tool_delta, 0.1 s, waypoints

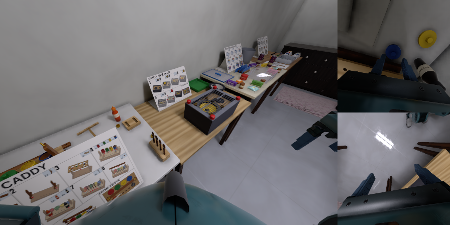R 474 323 193, 0 100 0, -100 0 4, 110. L -610 536 0, 0 100 0, -60 0 -80, 44. Base. Camera 606, 0 67 74, 100 0 0

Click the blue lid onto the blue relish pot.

R500500500 L500500535 B500500500
